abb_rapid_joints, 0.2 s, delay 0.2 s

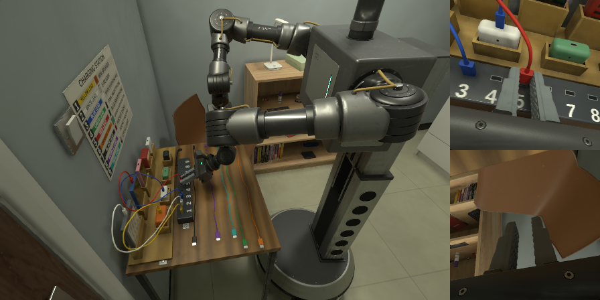R joints 103 12 -135 111 -77 -5 -95, 473 -290 124, 8 -49 -87, 99 16 0, 18. L joints 79 -9 -129 82 -76 -63 29, 609 56 61, 85 15 -50, 17 -99 0, 15. Torso joints 783. Base. Camera 405 686 728, 4 -77 -63, -100 -2 -4
T_ROB_R: MoveAbsJ [103.0,12.4,-134.5,111.2,-76.5,-4.6,-94.6], vmax, fine, tool0;
T_ROB_R: g_MoveTo 17.7;
T_ROB_L: MoveAbsJ [79.4,-9.3,-129.3,82.1,-76.5,-62.7,28.9], vmax, fine, tool0;
T_ROB_L: g_MoveTo 14.7;
Set_torso [783.4];
Set_base [0.0,0.0,0.0];

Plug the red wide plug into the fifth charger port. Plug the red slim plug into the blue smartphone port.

T_ROB_R: MoveAbsJ [102.9,12.3,-134.5,110.7,-76.5,-4.3,-95.1], vmax, fine, tool0;
T_ROB_L: MoveAbsJ [77.1,-7.8,-127.6,80.3,-73.3,-65.1,23.6], vmax, fine, tool0;
T_ROB_L: g_MoveTo 0.0;
